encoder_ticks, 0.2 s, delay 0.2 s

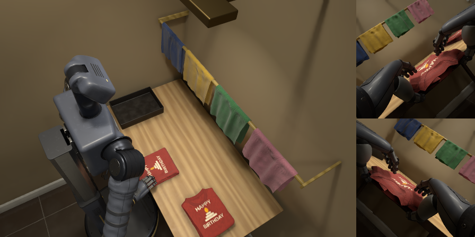R joints -35 26 -48 84 48 55 -38, 191 -110 816, 66 18 -72, 70 19 69, 65, tips 15 8 125, 21 87 126, 4 88 125, -12 85 122, -27 87 109. L joints -17 27 -72 82 -115 -58 129, 204 26 817, 63 -29 -72, -66 30 -69, 65, tips 15 -7 125, 21 -87 126, 4 -87 126, -12 -85 121, -28 -87 109. Torso joints 881. Base. Camera -44 -658 2248, 36 47 -81, 83 -56 4
1652,2349,1506,3000,2594,2675,1616,65,15,8,125,21,87,126,4,88,125,-12,85,122,-27,87,109,1851,2356,1227,2986,736,1390,3521,65,15,-7,125,21,-87,126,4,-87,126,-12,-85,121,-28,-87,109,881,0,0,2048

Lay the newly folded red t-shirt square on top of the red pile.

1617,2359,1540,3074,2647,2586,1558,54,15,13,125,21,81,126,4,80,125,-12,78,122,-27,80,109,1827,2376,1257,3058,808,1460,3441,53,15,-15,125,21,-80,126,4,-79,126,-12,-78,121,-28,-81,110,881,0,0,2048
